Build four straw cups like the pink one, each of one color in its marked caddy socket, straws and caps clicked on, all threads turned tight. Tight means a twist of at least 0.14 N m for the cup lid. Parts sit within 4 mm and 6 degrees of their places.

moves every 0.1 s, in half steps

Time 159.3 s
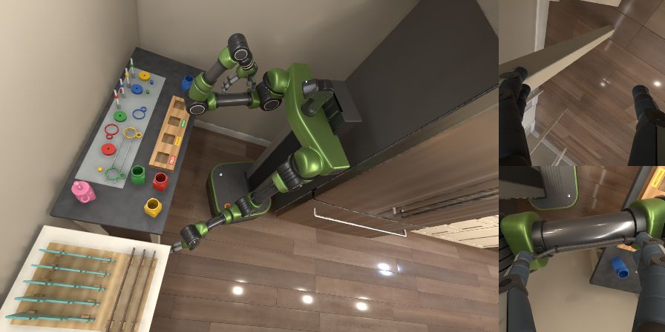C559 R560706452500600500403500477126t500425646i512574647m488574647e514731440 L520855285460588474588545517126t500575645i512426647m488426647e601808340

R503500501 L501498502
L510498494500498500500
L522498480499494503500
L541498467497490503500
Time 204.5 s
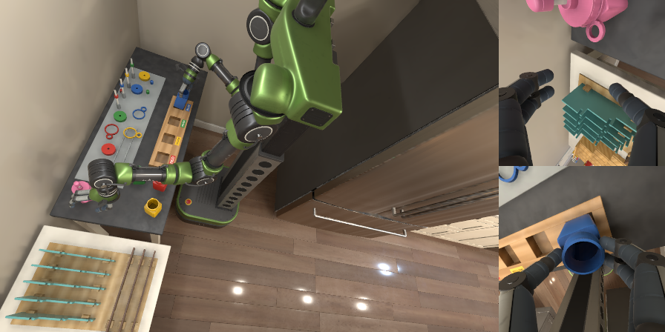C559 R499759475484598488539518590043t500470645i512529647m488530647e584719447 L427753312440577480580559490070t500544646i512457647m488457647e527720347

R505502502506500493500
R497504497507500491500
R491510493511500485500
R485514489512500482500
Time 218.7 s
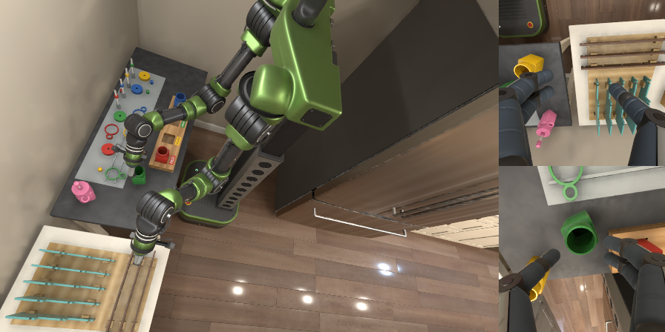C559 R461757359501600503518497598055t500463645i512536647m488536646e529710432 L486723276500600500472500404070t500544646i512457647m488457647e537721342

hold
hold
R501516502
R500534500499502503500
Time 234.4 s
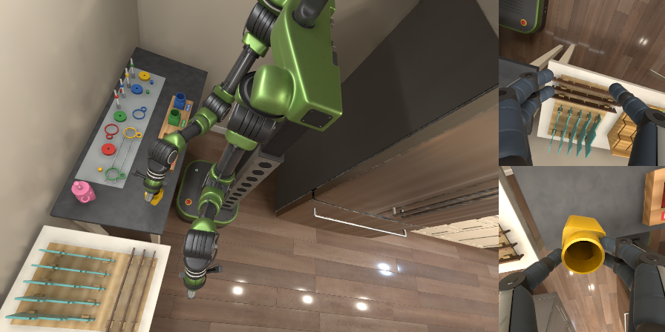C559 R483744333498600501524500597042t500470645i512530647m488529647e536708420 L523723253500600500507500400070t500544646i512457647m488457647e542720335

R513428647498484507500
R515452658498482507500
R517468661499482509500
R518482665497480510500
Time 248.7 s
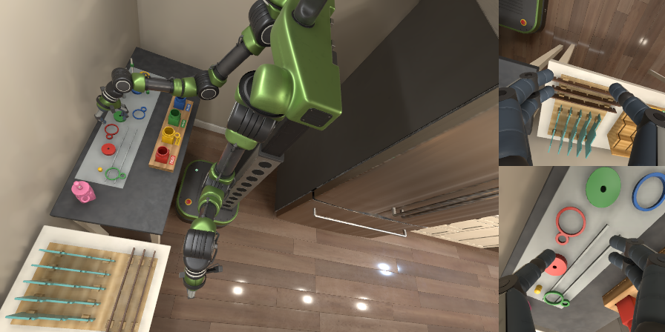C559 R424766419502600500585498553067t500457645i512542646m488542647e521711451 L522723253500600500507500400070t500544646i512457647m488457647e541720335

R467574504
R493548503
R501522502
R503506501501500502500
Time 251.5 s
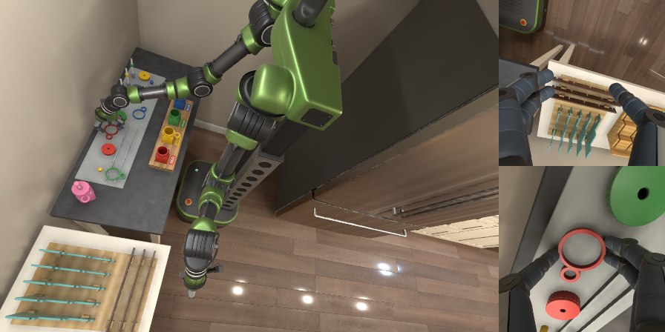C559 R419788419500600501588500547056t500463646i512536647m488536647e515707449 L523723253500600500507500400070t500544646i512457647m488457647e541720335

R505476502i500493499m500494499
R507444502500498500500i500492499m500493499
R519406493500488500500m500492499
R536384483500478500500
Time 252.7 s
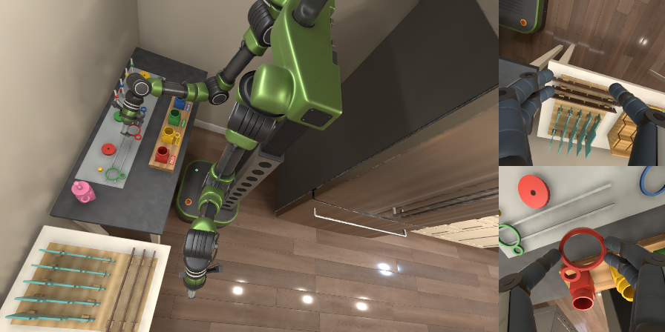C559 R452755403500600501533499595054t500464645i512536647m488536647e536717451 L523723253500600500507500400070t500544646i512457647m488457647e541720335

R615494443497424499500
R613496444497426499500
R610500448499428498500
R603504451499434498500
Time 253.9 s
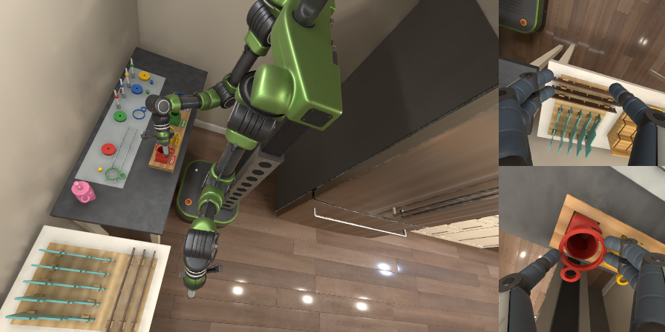C559 R483758387500600500461500592054t500464645i512536647m488536647e547720451 L522723253500600500507500400070t500544646i512457647m488457647e541720335

R504526499
R504538500
R502536499500498500500
R503532501
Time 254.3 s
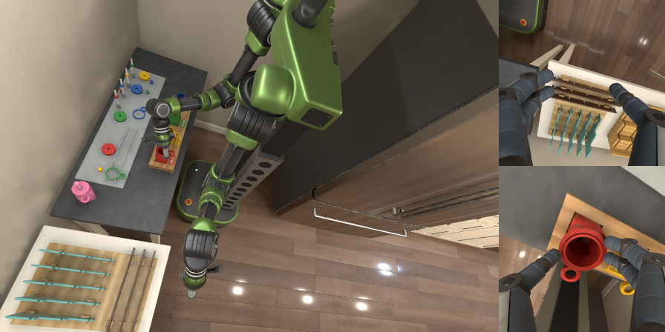C559 R484763386500600500460500592054t500464645i512536647m488536647e547720451 L523723253500600500507500400070t500544646i512457647m488457647e541720335

R503524501
R503514501498500501500
hold
hold
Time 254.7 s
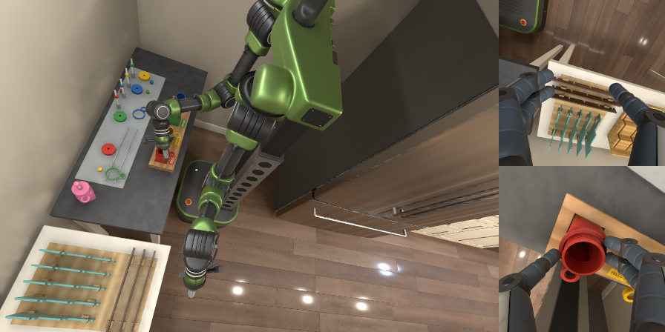C559 R484767386500600499460501592054t500464645i512536647m488536647e548720451 L523723253500600500507500400070t500544646i512457647m488457647e541720335

hold
Rt500504500i500496500m500496500
R501498502t500501500i500499500m500499500
R501496502t500499500i500502500m500502500
Rt500497500i500503500m500503500
R503496501t500496500i500504500m500504500
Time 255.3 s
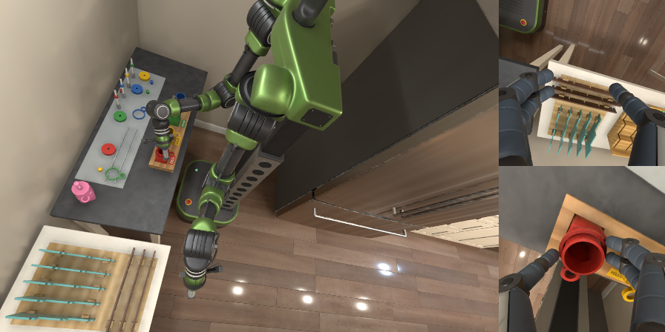C559 R483766386500600499460501592059t500462645i512538647m488538647e548720451 L523723253500600500507500400070t500544646i512457647m488457647e541720335

Rt500495500i500505500m500505500
Rt500496500
Ri500502500m500502500
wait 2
R503488501e499486498 L503488501e499486498
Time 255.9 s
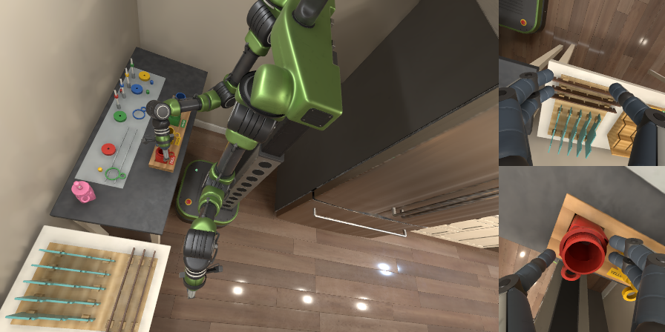C559 R484766386500600499460501592067t500458645i512542647m488542647e548720451 L523723253500600500507500400070t500544646i512457647m488457647e541720335

R503474501e499472498 L503472501e499472498
R503460501e499458498 L503460501e500458500
R503460503e499458498 L503460503e500458500
R503470503e499470498 L503472503e500470500
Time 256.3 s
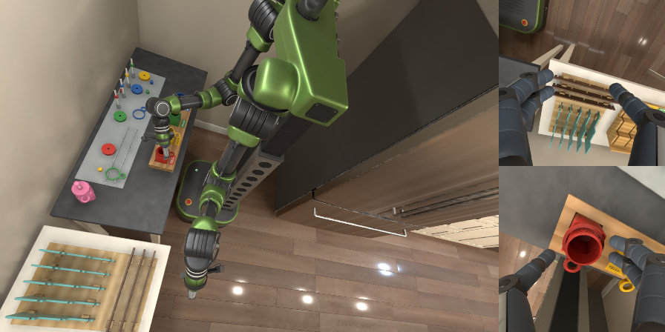C559 R484761386500600499460501592067t500457645i512542647m488542647e548714451 L523717253500600500507500400070t500544646i512457647m488457647e541714335

hold
R501496502
hold
hold
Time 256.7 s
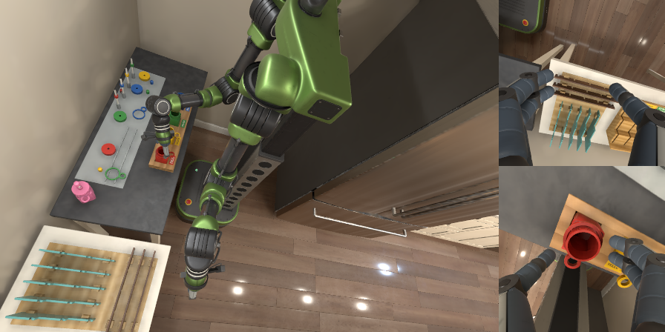C559 R484759386500600499460501592067t500457645i512542647m488542647e548713451 L523716253500600500507500400070t500544646i512457647m488457647e542713335

hold
R501496504
R496486517500498500500
R484476534502496499500
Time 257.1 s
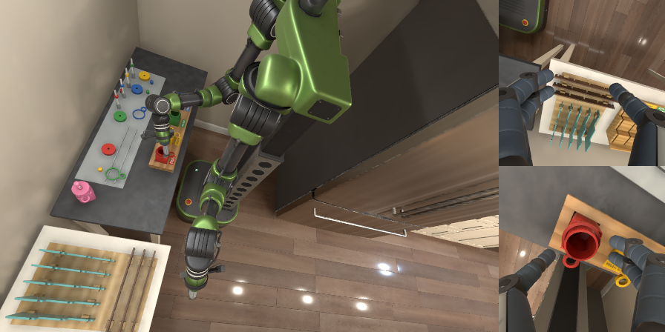C559 R483758388500600499459501591067t500457645i512542647m488542647e548713452 L523715253500600500507500400070t500544646i512457647m488457647e542713335

R464478566502492499500
R446486592501488502500
R432494615500484504500
R427498626498484507500
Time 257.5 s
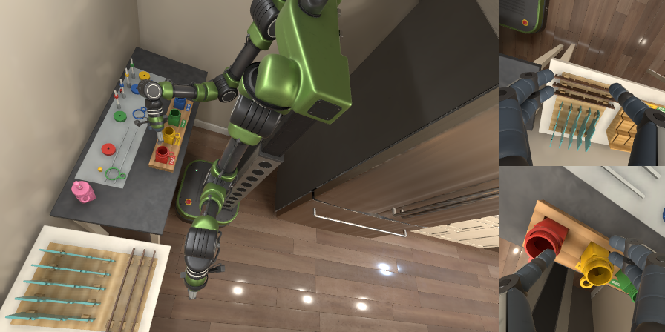C559 R473756404499600499452500588067t500457645i512542647m488542647e544712453 L522715253500600500507500400070t500544646i512457647m488457647e542713335

R429498629498484516500
R431500629494484524500
R430506627497482529500
R430514627500482528500
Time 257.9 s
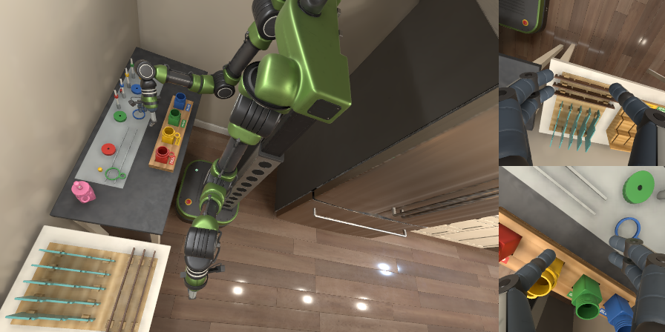C559 R459756427485599495444496583067t500457645i512542647m488542647e542712458 L523715253500600500507500400070t500544646i512457647m488457647e542713335

R431532624507484519500
R432552615509486507500
R444572591510488492500 L501498502
R461582565509492479500
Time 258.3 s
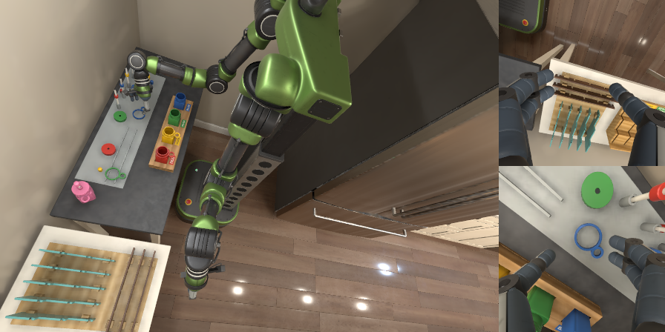C559 R448766446484599498437491577067t500457645i512542647m488542647e534710462 L522715253500600500507500400070t500544646i512457647m488457647e542713335

R478572537509496473500
R490554517506498472500
R498530505503498480500
hold
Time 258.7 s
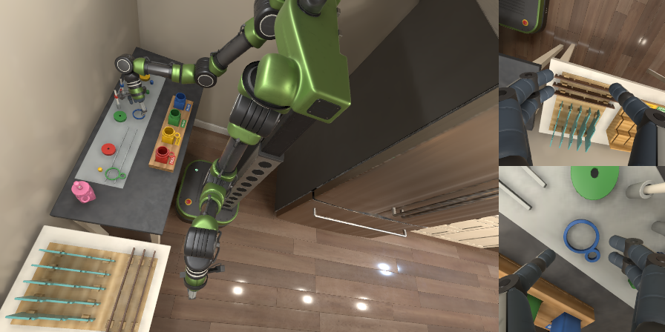C559 R446776449499600501435499576067t500457645i512542647m488542647e521704462 L522715253500600500507500400070t500544646i512457647m488457647e542713335

R504500500501500497500
hold
R503498501
R503502501
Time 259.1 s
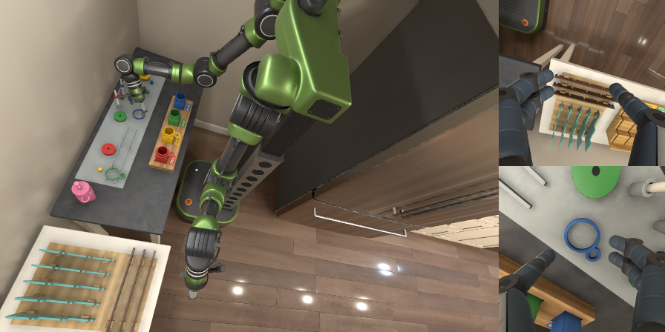C559 R446776449500600501435499576067t500457645i512542647m488542647e520704462 L523715253500600500507500400070t500544646i512457647m488457647e542713335

R501518502500496500500
R503536501499492503500
R503552501499492503500
R503556501499494503500
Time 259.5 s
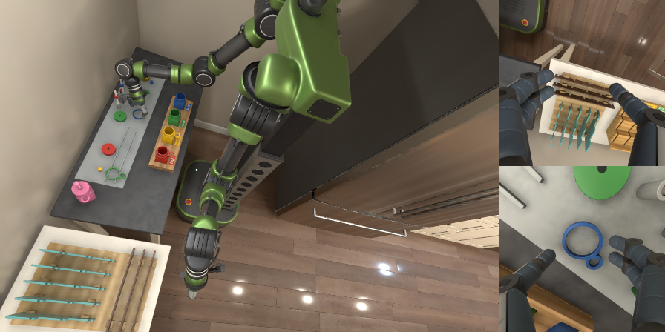C559 R446782449499600501432499573067t500457645i512542647m488542647e518703462 L522715253500600500507500400070t500544646i512457647m488457647e542713335

R501546502500496500500
R501534502
hold
R503506501
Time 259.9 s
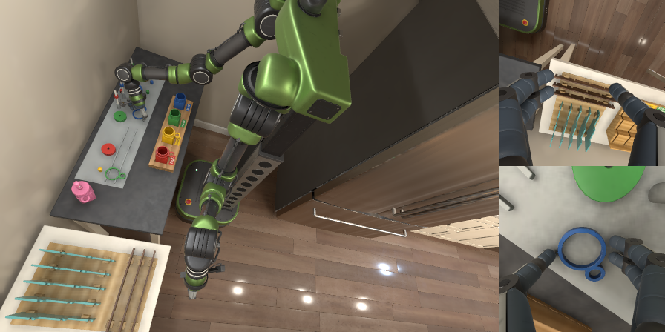C559 R446788449499600501431499573067t500457645i512542647m488542647e515701462 L522715253500600500507500400070t500544646i512457647m488457647e542713335

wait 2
Rt500499500
Rt500504500i500496500m500496500
Rt500505500i500495500m500495500
hold
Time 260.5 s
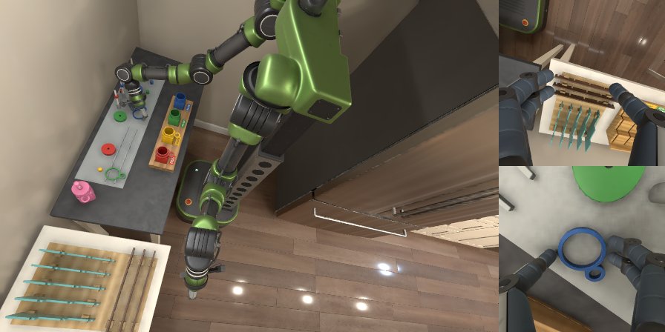C559 R446788449499600501431499572064t500459645i512540647m488540647e515701462 L523715253500600500507500400070t500544646i512457647m488457647e542713335

R503502501t500505500i500495500m500495500
Rt500505500i500495500m500495500
Rt500505500i500495500m500495500
Rt500500501i500495500m500495500
Rt500502500i500499500m500499500
R505502502t500506499i500497499m500497499
Rt500510498i500495499m500495499
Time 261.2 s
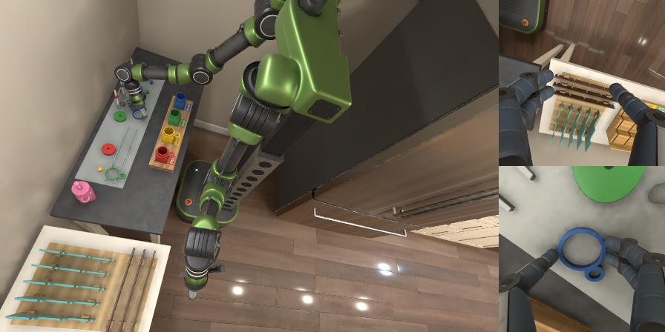C559 R446788449499600501431499572056t500462645i512536647m488536646e515701462 L522715253500600500507500400070t500544646i512457647m488457647e542713335

Ri500494499m500494499
R503496503501500502500t500509499i500492499m500492499
R505476502500500504500
R508448503499502509500
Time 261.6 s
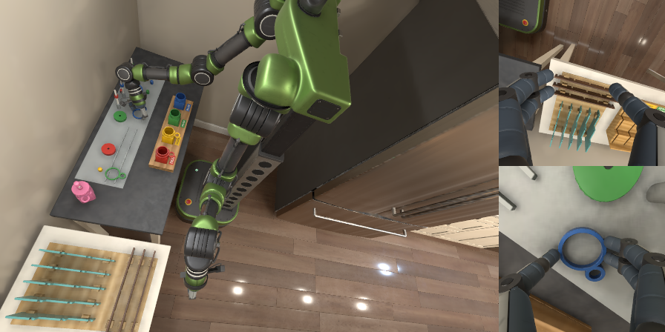C559 R446786449498600501431498572055t500463645i512535646m488535646e516702462 L522715253500600500507500400070t500544646i512457647m488457647e542713335

R516416507498510516500
R531396513496520523500
R555390524495534519500
R575396533494550511500
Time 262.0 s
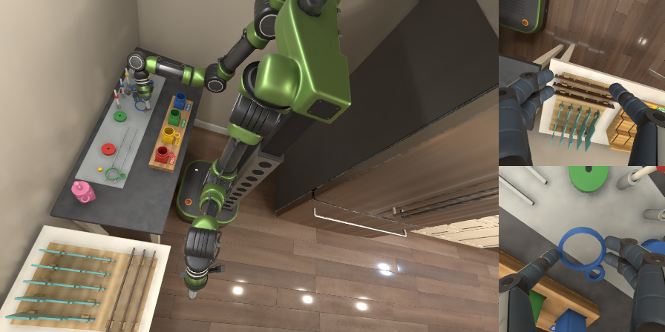C559 R451768451486599500443492582055t500463645i512535646m488535646e533710463 L523715253500600500507500400070t500544646i512457647m488457647e542713335

R589416540493562503500
R598436545492570497500
R601454548492572490500
R603466547493574483500
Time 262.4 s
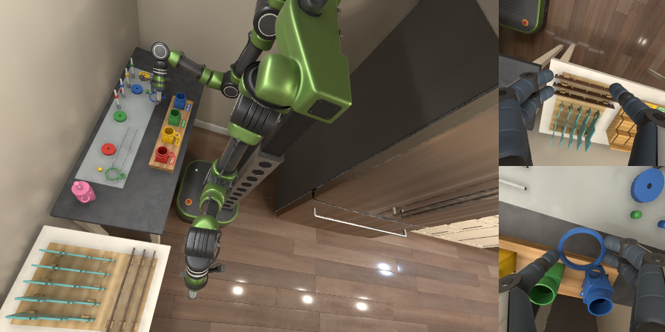C559 R468757459489599501481497598055t500463645i512535646m488535646e553714464 L523715253500600500507500400070t500544646i512457647m488457647e542713335

R603478547494576481500
R603486547494576481500
R600492546497574486500
R595498544497568493500
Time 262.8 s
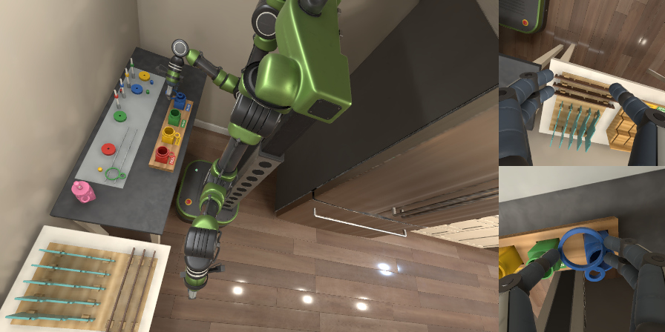C559 R486755467499600500527500596055t500463645i512535646m488535646e570714460 L522715253500600500507500400070t500544646i512457647m488457647e541713335

R577512536499554496500
R555524525500540500500
R532522515502522499500
hold
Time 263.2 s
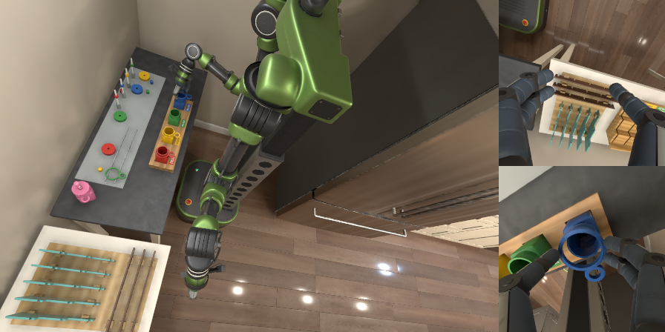C559 R496758471500600500548500588055t500463645i512535646m488535646e583712454 L523715253500600500507500400070t500544646i512457647m488457647e541713335

hold
R501502502
hold
R501502502
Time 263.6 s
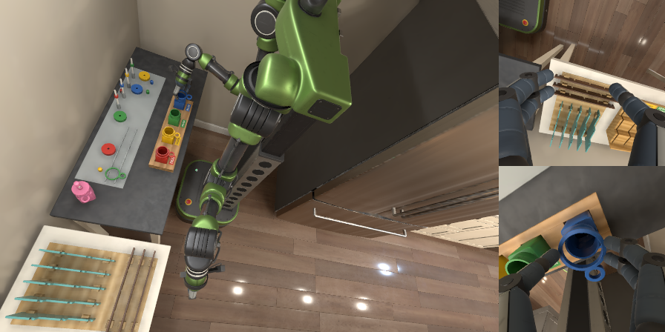C559 R496758472500600500548500588055t500463645i512535646m488535646e583712454 L522715253500600500507500400070t500544646i512457647m488457647e541713335

R499512503
R497524503
R497534503497500499500
R499536503
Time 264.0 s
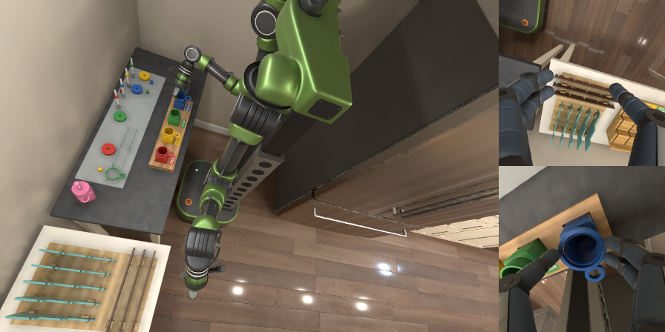C559 R495762472501600500548500588055t500463645i512535646m488535646e582712454 L523715253500600500507500400070t500544646i512457647m488457647e541713335

R501534502
R503528501
R503516501
hold
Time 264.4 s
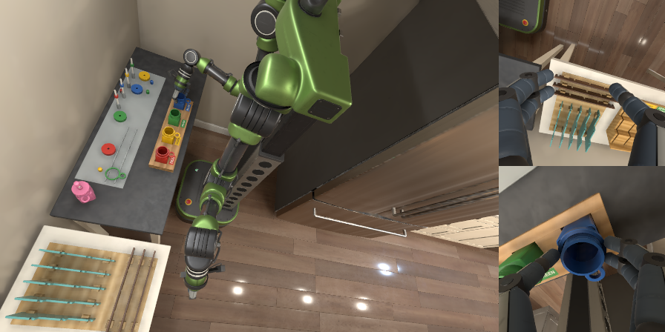C559 R495767472501600499548500588055t500463645i512535646m488535646e582712454 L523715253500600500507500400070t500544646i512457647m488457647e541713335

hold
Rt500507499i500494499m500494499
R501498502t500503500i500498500m500498500
Rt500499500i500501500m500501500
R501494502t500498500i500502500m500502500
R503474501t500497500i500503500m500503500
R499452496t500496500i500504500m500504500
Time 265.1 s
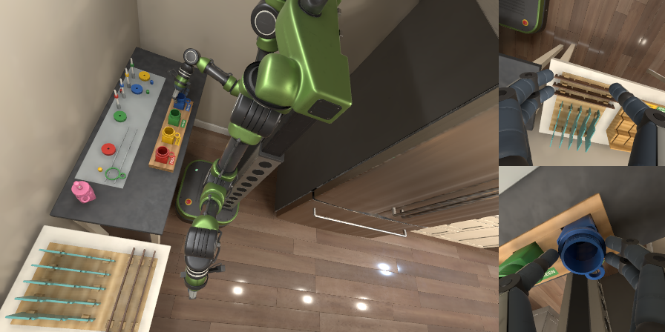C559 R495765472501600499548500588059t500461645i512537646m488537646e582712454 L523715253500600500507500400070t500544646i512457647m488457647e541713335

R485440467t500496500i500505500m500505500
R465442434
R445460399500502500500i500502500
R431480375
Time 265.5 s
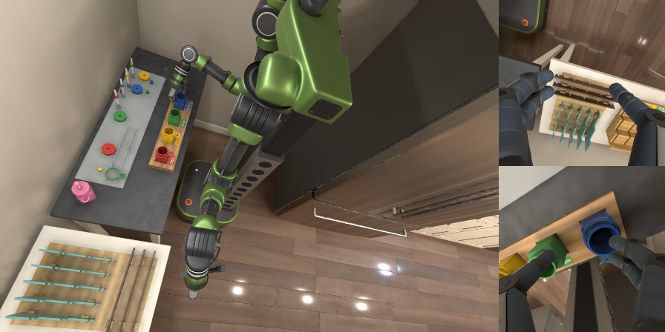C559 R490756462501600500548500588067t500457645i512542647m488541646e580713458 L523715253500600500507500400070t500544646i512457647m488457647e541713335

R424494362500504500500
R422498359499504503500
R424498358499504503500
R423498356499504503500
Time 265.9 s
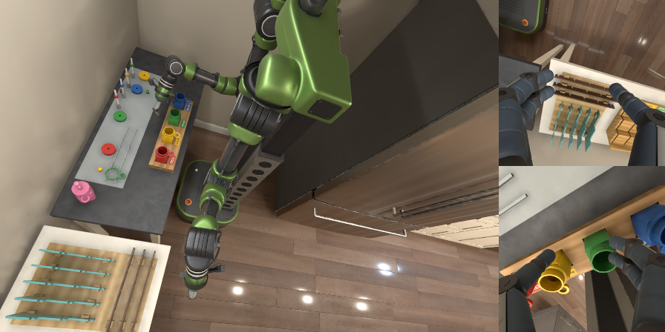C559 R476755438501600501550499586067t500457645i512542647m488542646e568715463 L522715253500600500507500400070t500544646i512457647m488457647e541713335

R423500356498504501500
R422500359498504501500
R422498359498504501500
R422498359498504501500
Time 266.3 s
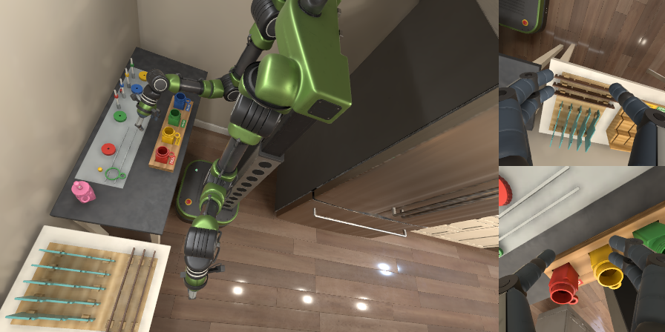C559 R462755412501600501552499585067t500457645i512542647m488542646e550714457 L522715253500600500507500400070t500544646i512457647m488457647e541713335

R424498358499504503500
R425498360499504503500
R425498360499504503500
R423498361498504501500
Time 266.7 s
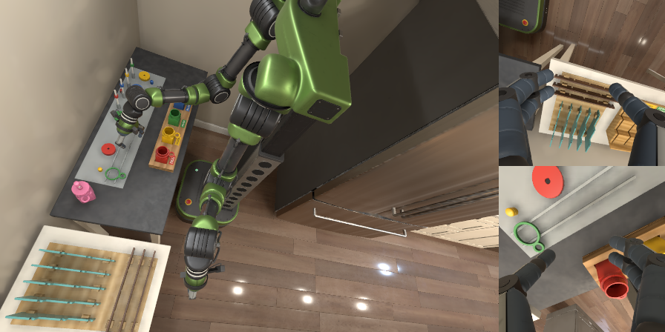C559 R448755386501600501554499584067t500457645i512542647m488542646e532707444 L522715253500600500507500400070t500544646i512457647m488457647e542713335

R425498366498504501500
R432500378498504501500
R448512407
R464524437499502503500
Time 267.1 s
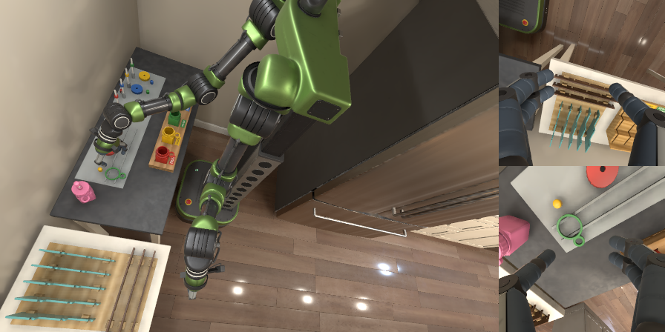C559 R436756364501600501556499583067t500457645i512542647m488542646e516694428 L522715253500600500507500400070t500544646i512457647m488457647e542713336

R482522471
hold
hold
R501498502
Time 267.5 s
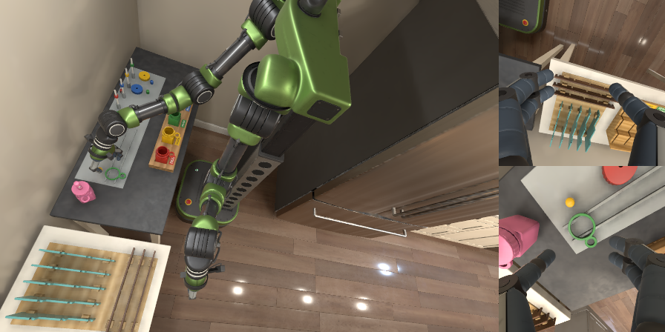C559 R433759360500600500556499583067t500457645i512542647m488542646e512690425 L523715253500600500507500400070t500544646i512457647m488457647e542713336

hold
hold
R503500501
R503508503e497506497 L503508501e499508496
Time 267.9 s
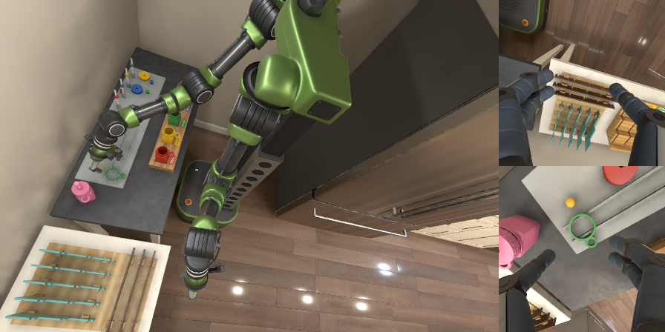C559 R433759360500600500556500583067t500457645i512542647m488542646e512690425 L522715253500600500507500400070t500544646i512457647m488457647e542713336

R503524503e497522497 L503524503e499526496
R503544503e497538497 L503544503e500542500
R501556502e496544495 L503556503e501550502
R501558502e496546495 L503558501e501552502
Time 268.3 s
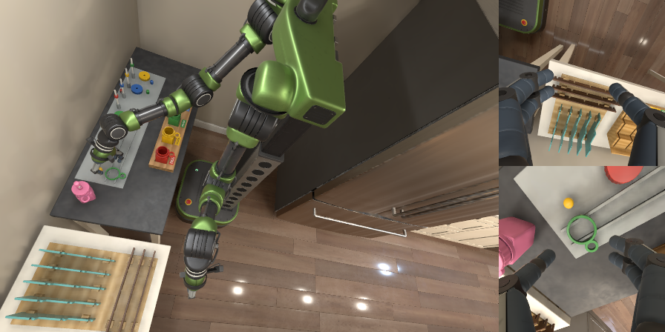C559 R433766360500600500556499583067t500457645i512542647m488542646e512696425 L523722253500600500507500400070t500544646i512457647m488457647e542719336

R501552502e497546497 L503554501e500550500
R503540503e499548498 L503540501e497548493
Re500536500 Le496534489
hold
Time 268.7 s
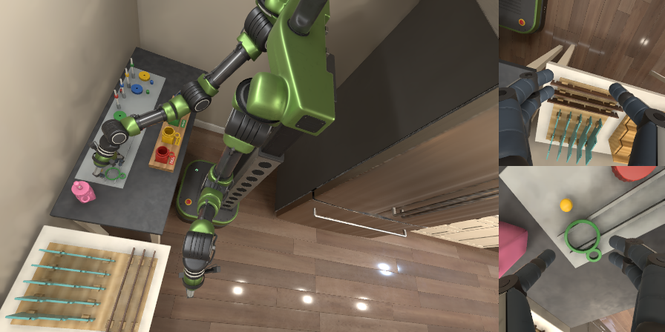C559 R433774360500600500556499583067t500457645i512542647m488542646e512704425 L523730253500600500507500400070t500544646i512457647m488457647e542727336

hold
hold
hold
hold
R503518501
